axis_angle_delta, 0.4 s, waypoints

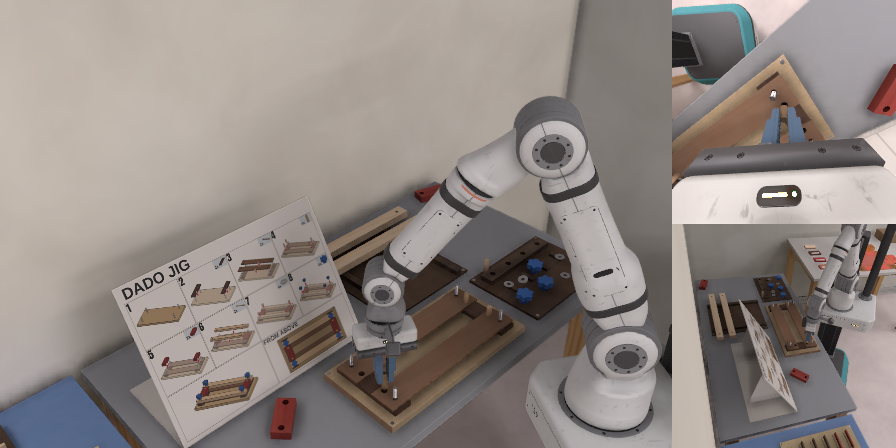R 441 -125 924, 0 0 -100, 100 4 0, 10. Base. Camera 665 849 1922, -12 -83 -55, -98 17 -4

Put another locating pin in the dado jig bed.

position: 0.1 0.1 -1.1; gripper: 0.0
base: 0.0 0.0 0.0
